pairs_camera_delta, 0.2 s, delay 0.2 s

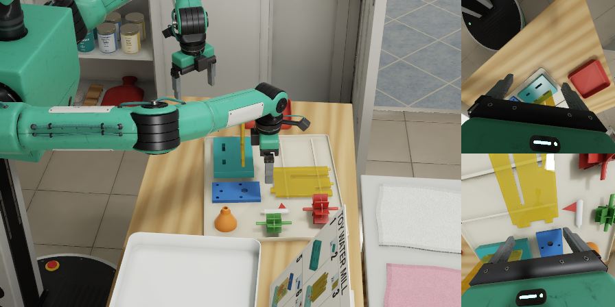R 98 32 2027, 1 79 61, 2 61 -79, 104. L -100 -182 2132, 1 79 61, 78 -39 49, 104. Base. Camera 2187, -1 -79 -61

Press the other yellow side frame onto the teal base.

R: position x=+2 y=+22 z=+26 rotation rx=+0.0 ry=-0.4 rz=-0.2 | L: position x=+0 y=+0 z=+0 | base forward=+0 left=+0 turn_left=+0.0
